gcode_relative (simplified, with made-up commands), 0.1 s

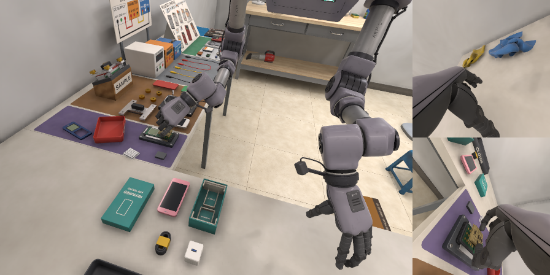R 351 -379 41, 3 -57 -82, 99 -9 11, 16, tips 15 24 109, 23 66 110, 5 43 68, -11 40 61, -27 38 55. L 619 152 97, 1 0 -100, -83 -55 -1, 96, tips 15 12 123, 26 -105 124, 5 -106 125, -16 -106 122, -40 -102 103. Base. Camera 942 -80 585, -74 -17 -65, -29 96 8

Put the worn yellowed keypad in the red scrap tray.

T1 G91 G1 X0.0 Y0.1 Z3.0 A0.0 B0.0 C0.0 S1.4
T1 M100 (middle) 0.0 0.0 -0.9
T1 M100 (ring) 0.0 0.5 -1.6
T1 M100 (little) 0.0 1.0 -1.2
